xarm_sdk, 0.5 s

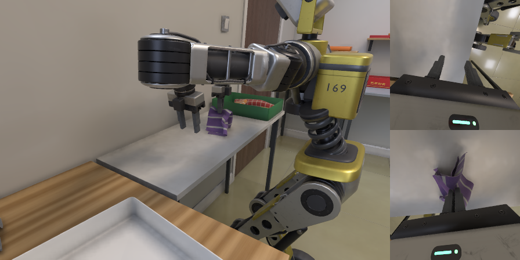R 413 -133 102, 0 0 -100, 15 -99 0, 3. L 311 226 144, 0 -20 -98, -100 1 0, 49. Base. Camera -150 805 413, 57 -75 -35, -79 -61 1
right.set_servo_cartesian([412.8, -133.3, 101.5, 179.8, 0.2, 8.7])
right.set_gripper_position(25)
left.set_servo_cartesian([310.6, 226.1, 144.0, -179.8, -11.6, -90.3])
left.set_gripper_position(376)
base.move(0.0, 0.0, 0.0)

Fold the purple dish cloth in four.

right.set_servo_cartesian([413.1, -149.8, 146.5, 180.1, 0.1, 17.9])
right.set_gripper_position(37)
left.set_servo_cartesian([299.5, 255.4, 148.3, -179.9, -12.0, -90.3])
